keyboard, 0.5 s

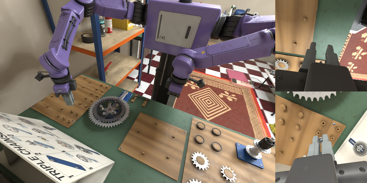R -283 453 422, 0 100 -1, 16 -1 -99, 9. L 192 419 426, 0 100 0, 42 0 91, 24. Base. Camera 546, 5 65 75, 100 -8 0

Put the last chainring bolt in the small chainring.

R> d92 r1 w28 q62 x9
